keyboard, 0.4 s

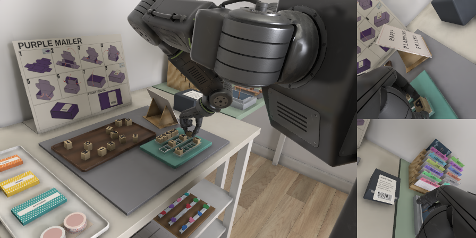R 253 225 964, 0 100 0, -37 0 93, 81, tips 13 -10 103, 18 89 104, 3 90 105, -11 90 102, -24 88 86. L 77 434 805, -2 100 -1, 78 1 -62, 9, tips 12 -24 104, 13 -53 105, 5 -38 53, -9 -36 47, -18 -35 43. Base. Camera 1275, 4 43 90, 100 -9 0

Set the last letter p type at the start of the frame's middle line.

L> r7 z5 thumb 0 4 1 index 0 -4 1
